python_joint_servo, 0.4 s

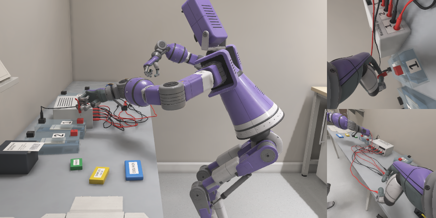R joints 101 64 -49 90 113 -84 -19, 505 -259 153, -27 22 -94, 63 78 0, 10, tips 17 29 107, 18 65 108, 7 44 74, -10 40 66. L joints 97 73 -72 111 8 -58 8, 619 434 122, 46 80 -38, -87 50 -1, 0, tips 17 -37 106, 18 -58 108, 7 -45 63, -10 -44 56. Torso joints 313. Base. Camera -94 1640 518, 26 -93 -27, -96 -28 4
right.servo_j([1.770, 1.116, -0.862, 1.576, 1.968, -1.463, -0.327])
right.gripper.move(0.010)
right.move_thumb(0.017, 0.029, 0.107)
right.move_index(0.018, 0.065, 0.108)
right.move_middle(0.007, 0.044, 0.074)
right.move_ring(-0.010, 0.040, 0.066)
left.servo_j([1.701, 1.278, -1.256, 1.933, 0.142, -1.010, 0.148])
left.gripper.move(0.000)
left.move_thumb(0.017, -0.037, 0.106)
left.move_index(0.018, -0.058, 0.108)
left.move_middle(0.007, -0.045, 0.063)
left.move_ring(-0.010, -0.044, 0.056)
torso.move(0.313)
base.move(0.000, 0.000, 0.000)

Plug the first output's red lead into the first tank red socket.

right.move_index(0.018, 0.064, 0.108)
left.servo_j([1.652, 1.265, -1.276, 1.933, -0.011, -1.031, 0.190])
left.move_thumb(0.018, -0.043, 0.103)
left.move_index(0.019, -0.052, 0.105)
left.move_ring(-0.010, -0.043, 0.056)
